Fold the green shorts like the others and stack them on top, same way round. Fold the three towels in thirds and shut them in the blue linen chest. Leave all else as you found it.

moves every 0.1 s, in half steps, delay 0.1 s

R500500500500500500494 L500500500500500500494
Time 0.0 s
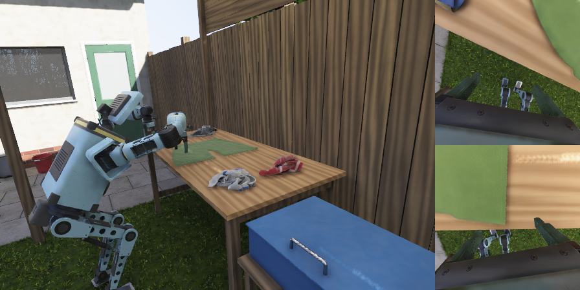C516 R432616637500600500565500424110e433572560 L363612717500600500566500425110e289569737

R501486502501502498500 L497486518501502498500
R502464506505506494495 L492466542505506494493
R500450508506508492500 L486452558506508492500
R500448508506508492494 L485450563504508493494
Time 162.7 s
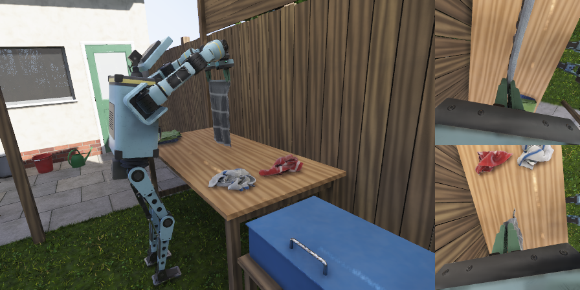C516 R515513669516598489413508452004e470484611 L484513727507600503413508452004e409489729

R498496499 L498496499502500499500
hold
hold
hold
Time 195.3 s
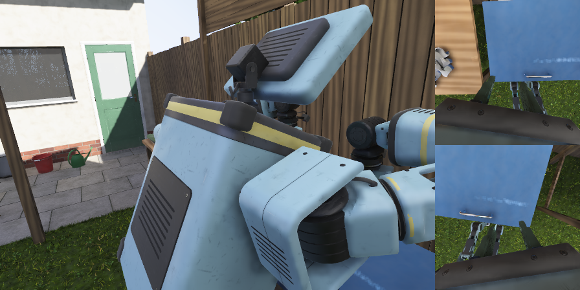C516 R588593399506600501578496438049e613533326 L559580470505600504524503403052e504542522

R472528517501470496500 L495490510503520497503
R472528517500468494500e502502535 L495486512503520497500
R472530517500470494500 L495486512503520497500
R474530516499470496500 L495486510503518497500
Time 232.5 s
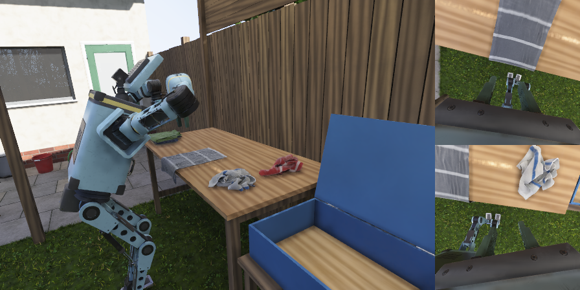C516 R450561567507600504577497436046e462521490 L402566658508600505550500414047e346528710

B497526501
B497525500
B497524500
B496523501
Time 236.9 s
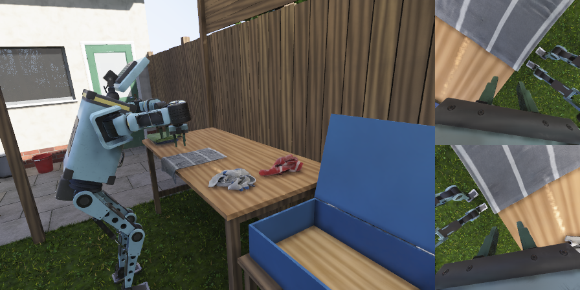C516 R435604621501600501597499524040e450541545 L399605685502600500434501425041e341550738

R510540520498474501497 L520536496501534502500
R508540520498474501500 L522536496500534500500
R508538519500476500500e502510522 L520536496500532500500
R504522513500486500500e502502512 L512520498501520502500
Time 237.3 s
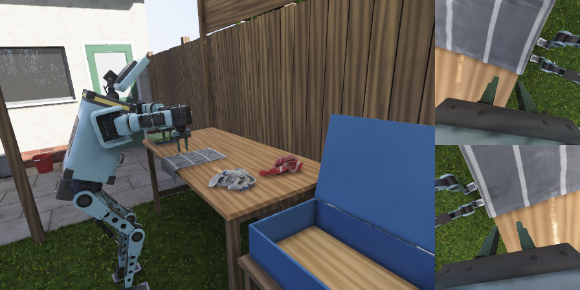C516 R437613626500600500591500542037e452545550 L404613685501600500417500445038e345554736

R503506503
L500498500
hold
R498502501 L500504500
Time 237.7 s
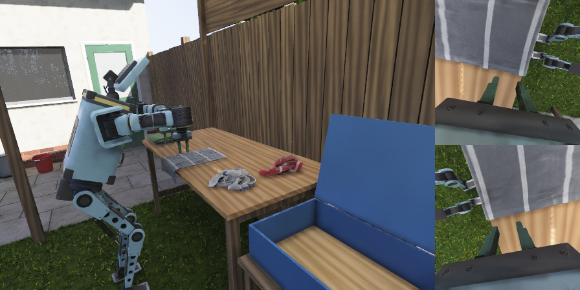C516 R437616627500600500588500548037e452546552 L405616684500600500412500452038e347555735

R497520503 L500522500
R495540504 L499542498
R493550504 L499550496
R493550504 L499550496499500498500
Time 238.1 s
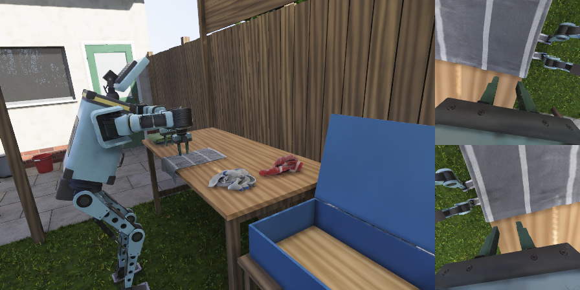C516 R437619627500600500588500548037e452548553 L405619684500600500412500452038e347558735

R492550502 L501550496
R492548502 L499550496e505520494
R493550504 L499550496
R492548502 L501546498
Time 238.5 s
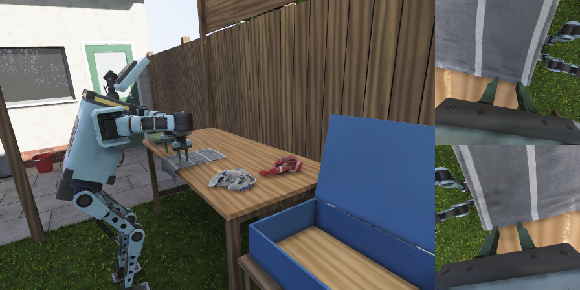C516 R435631628500600500588500548037e452555556 L405632683500600500412500452038e347563734

R496528501 L499528498
Re501496502 L499508498
hold
hold
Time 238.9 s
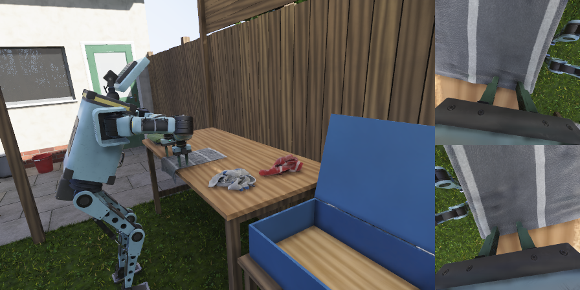C516 R434638629500600500588500548037e452558557 L405638683500600500412500452038e348566733

hold
R501502502 L500502500
R500506500 L500506500
R498508501 L500508500
R500506500 L500506500
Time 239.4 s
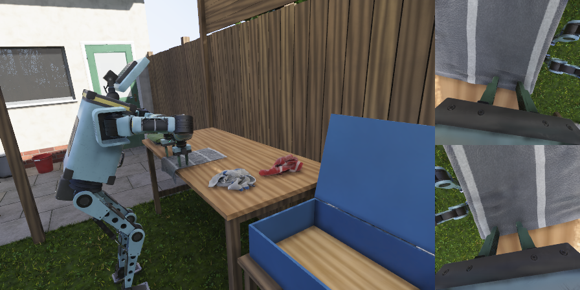C516 R434638629500600500588500548037e452558557 L405639683501600500412500452038e348567733

R500506500 L501506502
R500508500 L501508502
R500508500 L500508500
R500506500 L500506500
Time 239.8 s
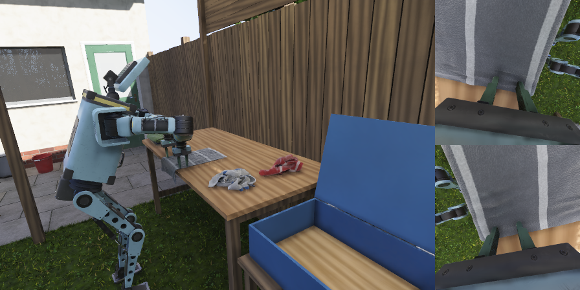C516 R434640629500600500588500548037e452559558 L405640683500600500412500452038e348568733

R500506500 L500506500
R500508500 L500508500
hold
R500506500500500500495 L500506500500500500494
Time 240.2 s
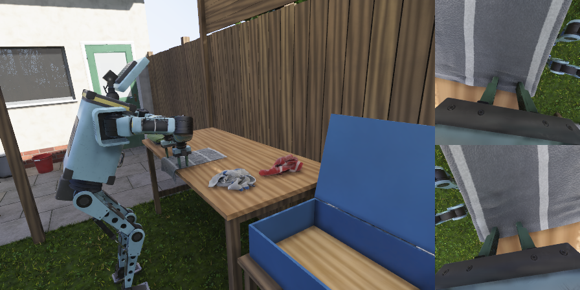C516 R434641629500600500588500548037e452559558 L405641683501600500412501452038e348568733

hold
hold
hold
R502506499500500500494 L500506500500500500495
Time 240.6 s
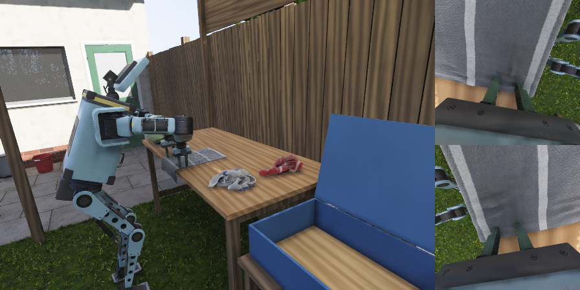C516 R434641629500600500588500548032e452559558 L405641683501600500412501452032e348568733

hold
R500508500500500500495 L500506500501500502493
hold
R499506498500500500494 L500506500500500500495
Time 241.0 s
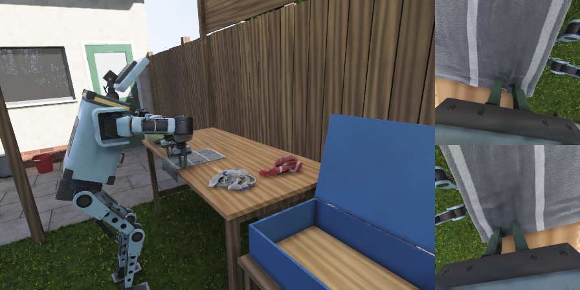C516 R434641629501600501588499548022e452559558 L405641683501600500412501452021e348568733

hold
R502506499498500501494 L498506501498500501494
hold
R500508500500500500497 L500508500500500500496
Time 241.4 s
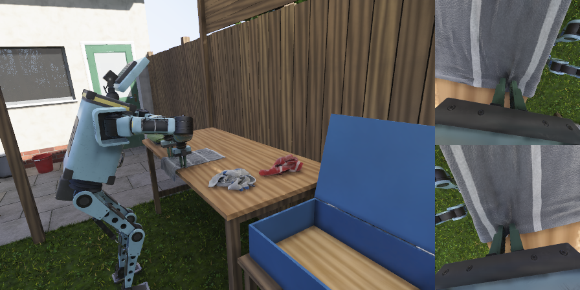C516 R434640629500600500588499548011e452559558 L405641683501600500412501452011e348568733

hold
R499506498500500500497 L498506501501500502497
hold
hold
